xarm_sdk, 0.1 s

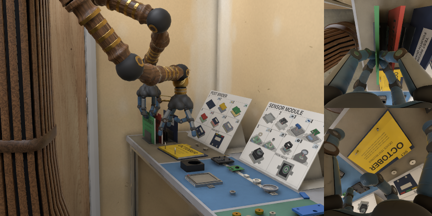R 575 181 114, 1 0 -100, 92 40 1, 65, tips 0 -110 179, 128 0 169, 0 -25 114, -128 0 169. L 420 428 142, 0 0 -100, 47 88 0, 8, tips 0 13 178, 14 -2 177, 3 -14 177, -12 2 177. Base. Camera 419 -1686 525, 3 99 -16, 100 -3 0
right.set_servo_cartesian([574.6, 180.7, 114.0, 179.6, 0.2, 113.7])
right.set_gripper_position(282)
right.move_thumb(0.0, -109.9, 178.8)
right.move_index(128.1, -0.2, 169.1)
right.move_middle(0.0, -25.5, 113.6)
right.move_ring(-128.0, 0.0, 168.6)
left.set_servo_cartesian([420.2, 427.7, 142.3, -179.9, 0.0, 151.8])
left.set_gripper_position(33)
left.move_thumb(0.0, 13.5, 177.6)
left.move_index(14.5, -2.5, 177.0)
left.move_middle(2.9, -13.7, 177.1)
left.move_ring(-11.7, 2.3, 176.7)
base.move(0.0, 0.0, 0.0)

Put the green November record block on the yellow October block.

right.set_servo_cartesian([574.8, 180.9, 113.7, 179.6, 0.2, 113.7])
right.set_gripper_position(281)
right.move_thumb(0.0, -109.6, 178.9)
right.move_index(128.0, -0.3, 169.2)
right.move_middle(0.0, -25.4, 113.6)
right.move_ring(-127.9, 0.0, 168.8)
left.set_servo_cartesian([420.3, 427.8, 145.3, -179.8, 0.0, 151.9])
left.set_gripper_position(0)
left.move_thumb(0.0, -4.5, 166.0)
left.move_index(-9.5, 2.5, 161.0)
left.move_middle(-2.1, 11.1, 161.1)
left.move_ring(11.0, -1.8, 160.9)
